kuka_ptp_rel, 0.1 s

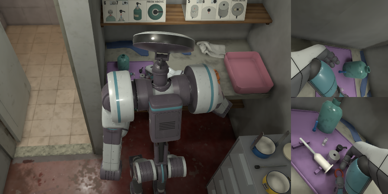R joints 37 33 -43 121 11 -77 41, 579 -67 3, 3 0 -100, 98 22 3, 11, tips 24 35 133, 26 79 135, 9 54 85. L joints -2 8 -11 136 -9 -52 128, 542 126 106, 79 -59 -18, -40 -71 58, 108, tips 21 6 153, 30 -122 155, 6 -122 154. Torso joints 491. Base. Camera -676 232 1480, 59 -13 -80, -16 -99 4

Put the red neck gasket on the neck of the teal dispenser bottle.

R: PTP_REL {A1 0.45, A2 0.09, A3 0.26, A4 0.72, A5 0.67, A6 -0.86, A7 -0.27}
R: GRIP(0.0)
R: SET_middle({middle_x 0.0, middle_y 0.6, middle_z -1.5})
L: GRIP(107.5)
